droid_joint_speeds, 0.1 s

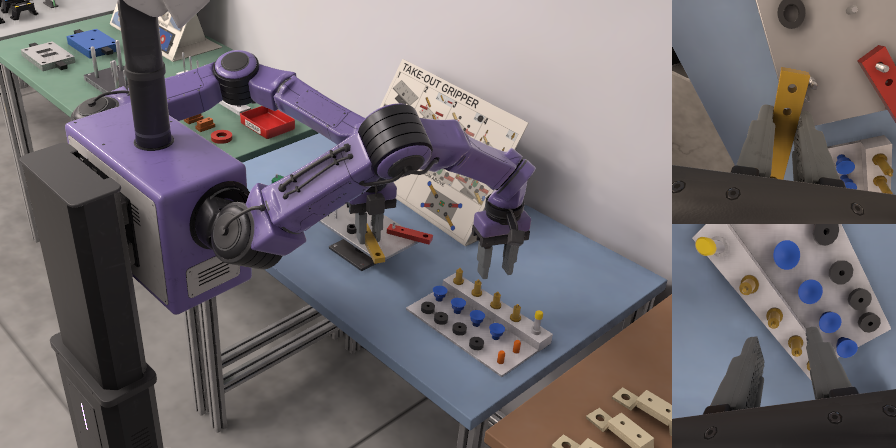R joints 146 34 2 91 -17 -66 -44, 522 -409 970, 0 0 -100, -90 43 0, 40. L joints 103 -12 79 73 77 97 117, 418 -164 964, 0 0 -100, 90 -44 0, 21. Torso joints 745. Base. Camera -562 -1171 1938, 55 62 -56, 75 -66 1

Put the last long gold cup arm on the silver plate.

[0.01, 0.00, 0.00, 0.01, 0.00, 0.00, 0.00, 0.57, -0.02, -0.05, -0.02, -0.13, 0.01, 0.01, -0.09, 0.99, 0.000, 0.000, 0.000, 0.00]
